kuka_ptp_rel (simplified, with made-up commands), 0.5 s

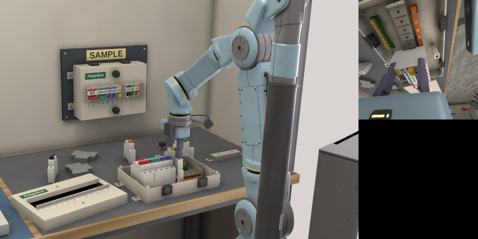R joints 20 6 8 120 -18 64 -103, 413 -83 102, -1 0 -100, -96 29 1, 44. Torso joints 392. Base. Camera -511 980 621, 63 -72 -28, -75 -66 4

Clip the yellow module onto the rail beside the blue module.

PTP_REL {A1 -0.54, A2 2.15, A3 0.24, A4 2.77, A5 1.73, A6 -6.36, A7 2.45}
GRIP(34.4)
